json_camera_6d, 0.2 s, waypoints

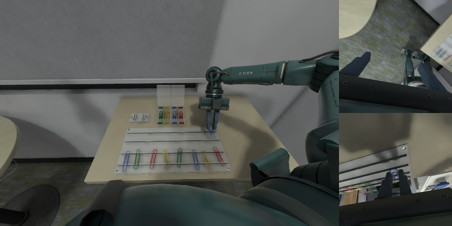R 177 57 513, -4 99 12, 100 4 -4, 15. L -502 -20 121, 0 72 69, 93 -26 27, 110. Base. Head -22 44. Camera 444, 0 -72 -69
{"right": {"position": [0.177, 0.057, 0.513], "rotation": [0.040, -0.115, 0.993, 0.999, 0.042, -0.035], "gripper": 0.015}, "left": {"position": [-0.502, -0.020, 0.121], "rotation": [-0.380, -0.643, 0.665, 0.925, -0.264, 0.273], "gripper": 0.110}, "base": [0.000, 0.000, 0.000], "head": [-0.389, 0.768]}

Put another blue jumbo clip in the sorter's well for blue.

{"right": {"position": [0.134, 0.039, 0.507], "rotation": [0.030, -0.261, 0.965, 0.999, 0.039, -0.021], "gripper": 0.012}, "left": {"position": [-0.502, -0.020, 0.122], "rotation": [-0.380, -0.643, 0.665, 0.925, -0.264, 0.273], "gripper": 0.110}, "base": [0.000, 0.000, 0.000], "head": [-0.386, 0.767]}
